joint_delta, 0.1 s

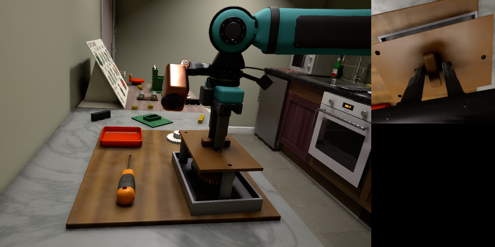R joints 2 5 90 0 86 -17, 707 -27 125, 0 0 -100, -25 97 0, 32. Camera 775 509 334, 0 -95 -32, -100 -4 9

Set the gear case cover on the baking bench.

R500498502500495500468
